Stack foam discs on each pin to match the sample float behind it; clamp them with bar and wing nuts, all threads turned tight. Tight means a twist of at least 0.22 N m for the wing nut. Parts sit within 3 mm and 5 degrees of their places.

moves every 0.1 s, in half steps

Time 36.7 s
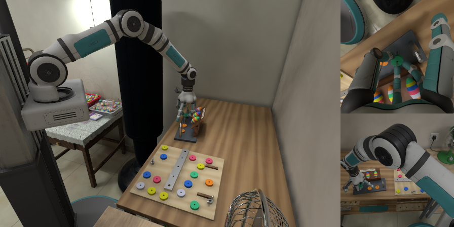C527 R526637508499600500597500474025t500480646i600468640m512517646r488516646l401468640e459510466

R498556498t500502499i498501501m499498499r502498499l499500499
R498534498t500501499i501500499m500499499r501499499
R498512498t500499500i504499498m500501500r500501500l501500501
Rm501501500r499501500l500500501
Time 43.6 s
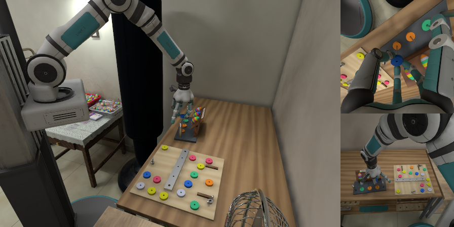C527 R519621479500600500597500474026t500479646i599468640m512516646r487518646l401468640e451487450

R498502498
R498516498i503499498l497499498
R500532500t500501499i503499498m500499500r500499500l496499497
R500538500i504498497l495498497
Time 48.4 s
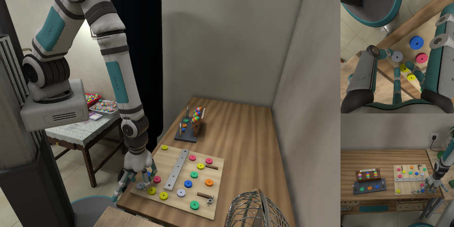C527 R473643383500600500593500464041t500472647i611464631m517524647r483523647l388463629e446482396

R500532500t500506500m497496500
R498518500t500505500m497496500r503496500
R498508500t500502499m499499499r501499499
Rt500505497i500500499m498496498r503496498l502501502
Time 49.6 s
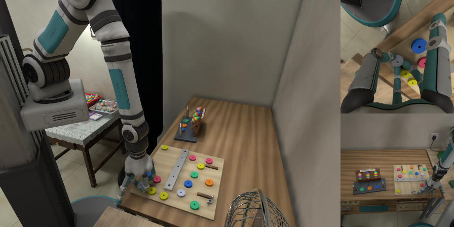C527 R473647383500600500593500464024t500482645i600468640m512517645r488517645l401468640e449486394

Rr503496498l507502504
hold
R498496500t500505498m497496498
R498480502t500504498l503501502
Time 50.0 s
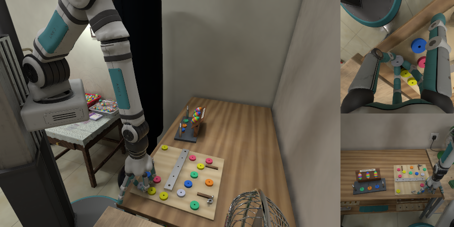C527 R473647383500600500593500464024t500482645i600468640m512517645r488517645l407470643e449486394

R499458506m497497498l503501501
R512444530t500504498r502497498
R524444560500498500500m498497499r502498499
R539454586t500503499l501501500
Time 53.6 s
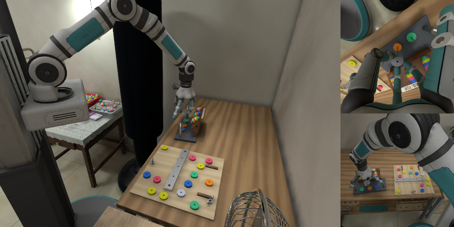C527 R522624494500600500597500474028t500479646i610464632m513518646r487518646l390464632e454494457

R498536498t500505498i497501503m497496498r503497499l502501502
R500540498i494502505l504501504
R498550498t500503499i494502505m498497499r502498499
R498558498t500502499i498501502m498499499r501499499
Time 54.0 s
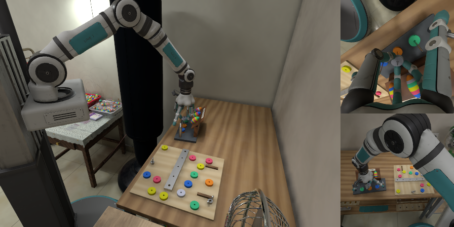C527 R522635494500600500597500474026t500480646i602467639m513517646r488518646l394466635e457500459

R500556498t500501500i503499497
R500544498i504499497m499499500r500499500
R498524498t500501500i499500500m500499500r501500500l499500500
R498508498t500500499m501500500r500501500
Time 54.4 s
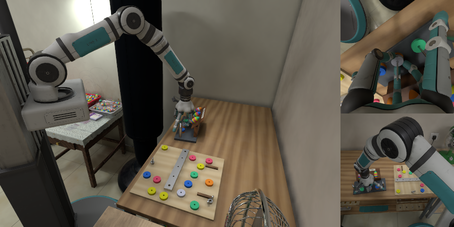C527 R522643494500600500597500474027t500480647i601467639m513517646r487518646l393465635e460506460

Rt500499500m501501500
Rr499501500
Rt500498500m501501500r499501500
Rt500496500m502503500r498503500
Rt500497500
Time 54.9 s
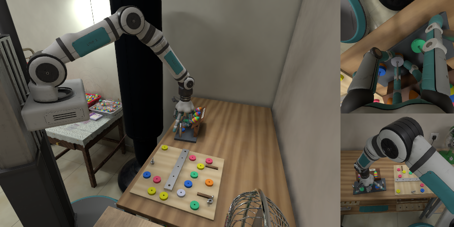C527 R522643494500600500597500474032t500477646i598468641m515520646r486520646l395466636e460506460

R498482498t500497500i506498496m501502500l496499497
R498458498t500498500i511497492
R500430498t500498500i509497493l496499496
R498412498i510497491l495498496
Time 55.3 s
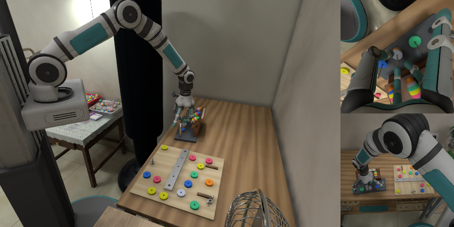C527 R522632494500600500597500474036t500474646i606466635m515521646r485522646l392465633e458501459

R492412485t500496500i507498494m502503500r497503500l496498496
R482430467500502500500i506498495
R468456439500504500500l498499498
R452480411500506500500
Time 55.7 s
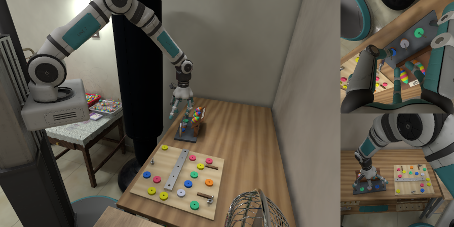C527 R517620484501600501596500472043t500470646i612464630m517523646r482524646l388463630e451488453

R442494393500506500500
R441500389500506502500
R441508389498506502500
R440522391498506500500
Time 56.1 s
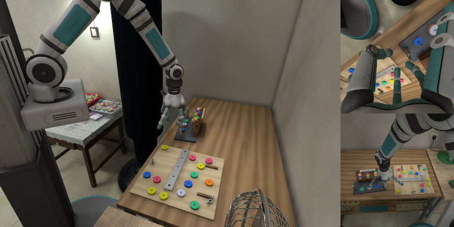C527 R505621461501600500595500468044t500470646i612464630m517524646r482525646l387463629e445478442

R445542402500506500500
R453564417500506502500
R466568437
R477556461498502500500
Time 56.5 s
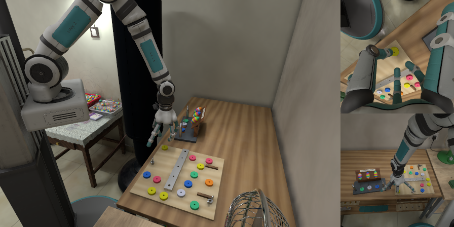C527 R496633446500600501594501465044t500470646i612464630m517524646r482525646l387463629e449480435

R487532480
R493512491
hold
hold
hold
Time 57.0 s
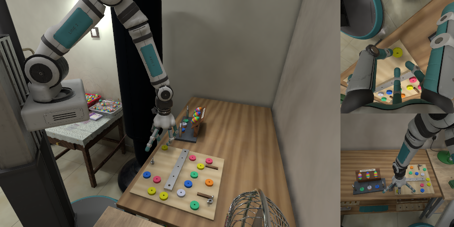C527 R495637443500600500593500465044t500470646i612464630m517524646r482525646l387463629e451482435

hold
hold
R498498502
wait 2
R500502498
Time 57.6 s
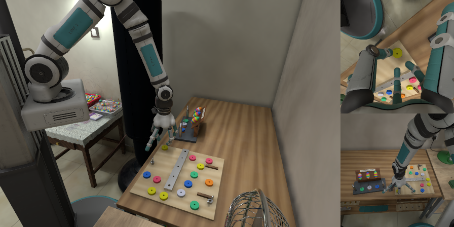C527 R495637444500600500593500465044t500470646i612464630m517524646r482525646l387463629e451482435

R500518498
R500536498t500501500m499499500r501499500
R498540498t500505500m497497500r503497500
R500534498
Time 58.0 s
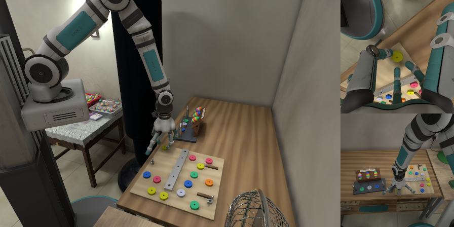C527 R495643443500600500593500464041t500472646i612464630m516523646r483524646l387463629e456487436

R498522500t500505500m497496500r502496500
R498510500t500504500m498496500r502496500
Rm498497500r502496500
R498500498t500502499m499499499r501499499
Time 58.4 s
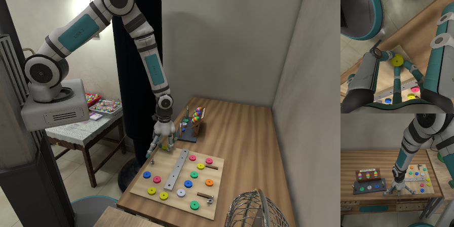C527 R495647443500600500593500464030t500478646i612464630m514519646r486519646l387463629e458489436

Rt500505498i499500500m497496498r503497498l503501503
Rt500499500i501500499m500501500r500501500l500501500
R500494500t500502499i501500499m499498499r502498499l501500501
R500476500t500506497i499500500m497495498r503495498l505502504
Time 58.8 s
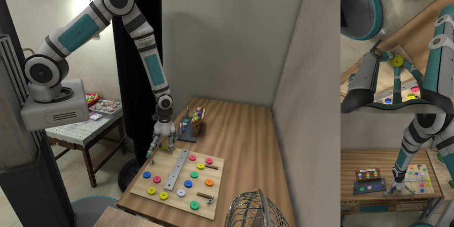C527 R495647443500600500593500464029t500478646i610465632m513518646r486519646l388464630e457489436

R501454504t500509496i496501503m495493497r505493497l506502505
R509432523i494502505l506502505
R522420545500498500500i496501503l506502505
R533420567500496500500t500506497i498501502m496495497r504495497l506502505
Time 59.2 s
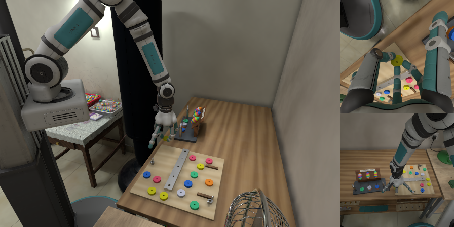C527 R497633449501600500594499465025t500481645i602467639m512516646r487517646l395466636e450481437

R539428580500496500500i499500501m497496497l506502504
R544444591500496500500t500505498m497496498r503496498l506502504
R547460597502496500500t500504498i499500500m497497498r503497498l507502504
R549478602502494502500l507502504
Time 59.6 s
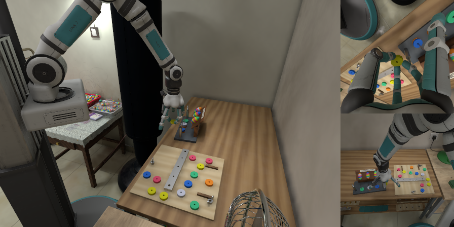C527 R507621468501600500595499468024t500481645i599467640m512516645r488517645l402468641e446480445

R551490602502494500500l506502503
R550498604500496500500m498497498l505502503
R548500604500496500500l504501502
R547502599502494498500i504499497
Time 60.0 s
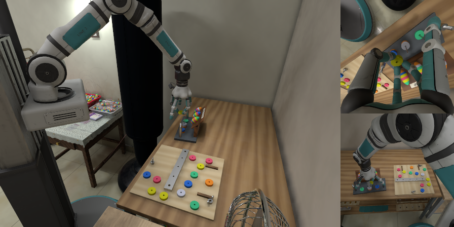C527 R517620488500600499596500471024t500481645i595469643m512516645r488517645l408470644e451490455

R544502591
R535500569502496498500
R524498546
R511498520
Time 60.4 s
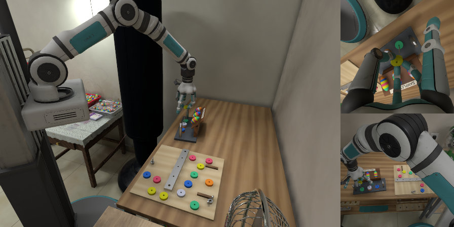C527 R526621507500600500597500474024t500481645i595469643m512516645r488517645l410471645e454500463

Rt500505498m497497498
R498498498
hold
R498500498t500504498
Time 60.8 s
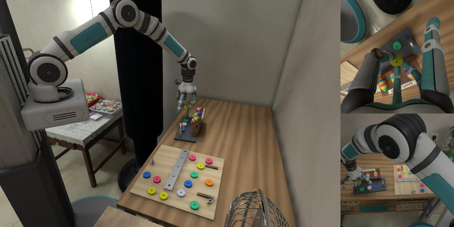C527 R526621508501600500597500474023t500481645i595469643m511516645r488517645l410471645e455500463

R500516500
R500534500m497497499
R500540500
R498538498
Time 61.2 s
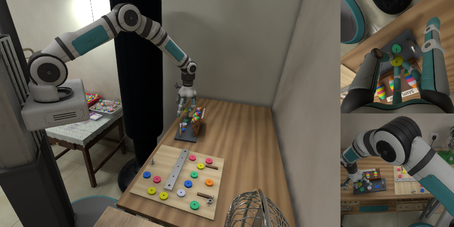C527 R527628509500600500597500474023t500481645i595469643m511516646r488517645l410471645e456504464

R499546496t500503499m498497498r502498499
R498556498t500502499m498498498
R500558498i506498496
R498550498500500500500t500501499i504499497m499499499r502499499l499500499
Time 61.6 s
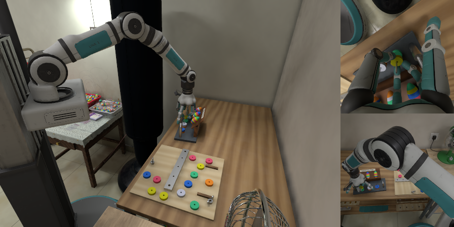C527 R526640509500600500597500474024t500481645i596469643m511516645r488517645l410471645e459511466

R498532498t500501500i501500499m500499500r501500500l499500500
R498512498t500501500i499500501m500500501r500501500l499500500
Rt500499500m500501500l501500500
Rm500501500r499501500
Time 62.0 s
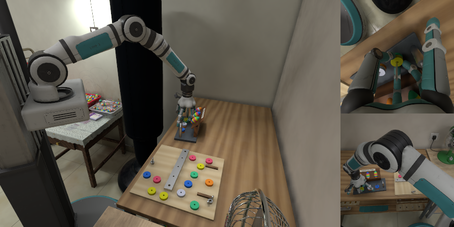C527 R526643509500600500597500474026t500480646i594469644m512517646r487518645l409471645e460514467

Rt500499500m501501500l501500500
Rt500496500i504499498m502503500r498503500l495498498
Rt500496500r498502500
Ri504499497l494498497
Ri506498496m501502501r499501501l489497493
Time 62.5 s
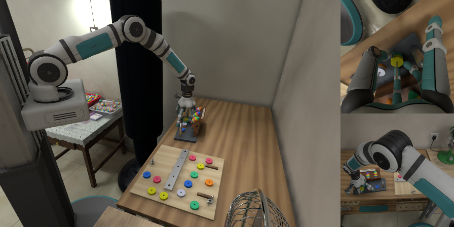C527 R526643509500600500597500474033t500475646i596469642m514520646r485520645l406469643e460514467

Rt500499501i512496491m501501501l488496492
Rt500499501i510497492m501501501l488496491
Rt500499501i506498495m501501500l490497492
Ri508498493l493498494
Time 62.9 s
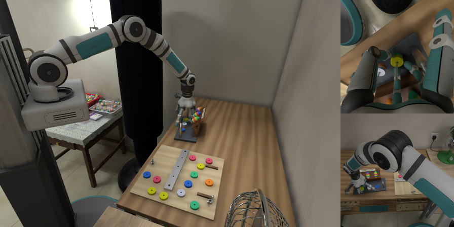C527 R526643509500600500597500474036t500474647i605466636m515521647r485521646l392465633e460514467

Ri507498494
R499484496r500501500
R499460496
R500434498l499500499
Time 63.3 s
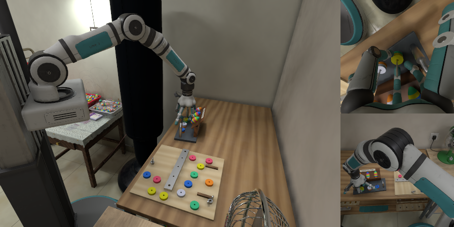C527 R526641508500600500597500474036t500474647i612464630m515521646r485521646l388464630e459511466

R498414498
R499404490500494500500t500496500m502503500r498503500
R502402474500486500500
R503422448500472502500r498502500
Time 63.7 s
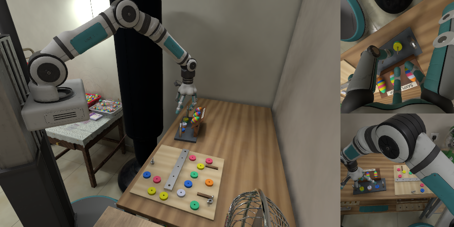C527 R527620506501600500598499479041t500471647i612464630m517523646r483523646l387464629e454499462

R505454420500454502500
R508480400500440500500
R511492392500436500500
R509498392498436500500
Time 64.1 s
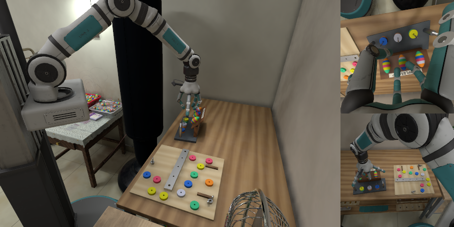C527 R528614487500600501598499520044t500470647i612464630m517524646r482524646l387464629e453490452

R509500392498436500500
R509498394498434500500
R509500394500434500500
R507506394500436500500
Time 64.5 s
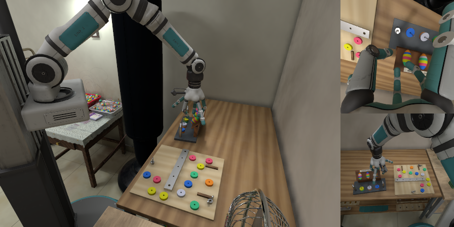C527 R530614464500600501577499564044t500470647i612464630m517524646r482524646l387464629e454487441

R507512392498436500500
R509520392498436500500
R509528394498436500500
R509538394498434500500
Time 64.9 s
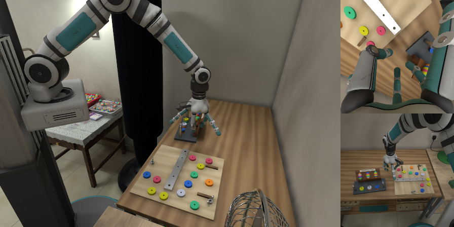C527 R532619441500600501539499592044t500470647i612464630m517524646r482524646l387464629e457488431

R509546394498434500500
R508554398500438500500
R507560402500440498500
R505556418498450498500
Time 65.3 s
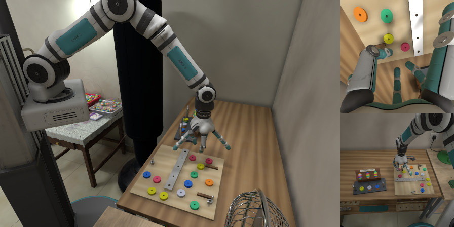C527 R535631419500600501492499600044t500470647i612464630m517524646r482524646l387464629e463495420

R502542442498464500500
R501522466498478498500
R500508486
R498500498500498500500
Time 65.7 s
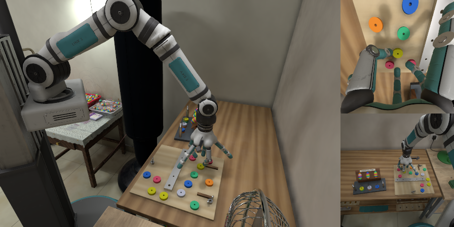C527 R535637410500600500474500596044t500470647i612464630m517524646r482524646l387464629e466500416

hold
hold
R498518502
R496536501t500502500m499499500r501499500
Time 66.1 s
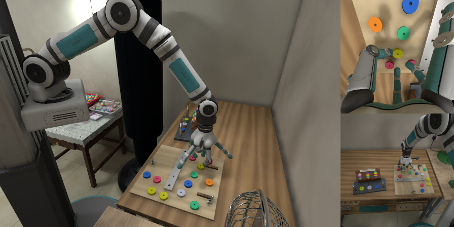C527 R535638410500600500474500596044t500470647i612464630m517524646r482524646l387464629e466501416

R496542501t500505500m498496500r503496500
R498534500t500505500
R498522500t500505500m497496500r503496500
R498510500t500504500m497496500r503496500
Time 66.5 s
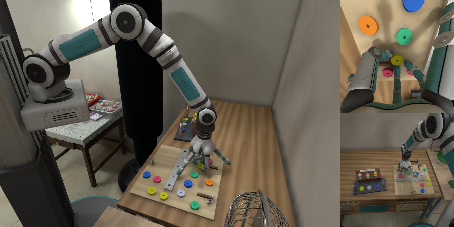C527 R535646410500600500474500596035t500475647i612464630m515521646r485521647l387464629e469506416

Rt500502499m499499499r501499499
Rt500506497i498501502m497496498r503496498l503501503
Rt500501500i501500499m500501500r500500501l500499500
Rt500503499i499500500m498498499r502498499l501500501
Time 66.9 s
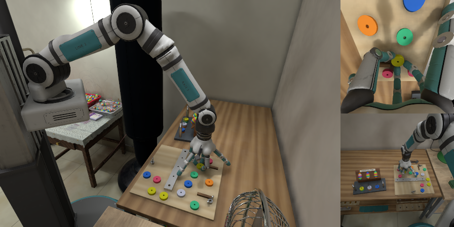C527 R535647410500600500474500596028t500479646i611464630m514519646r487518646l388464630e469506416

Rt500506498i496501503m496495498r504495498l503501503
Rt500508496i494502505m495493497r505493496l506502505
Ri494502505l506502505
R498500502i494502505l506502505
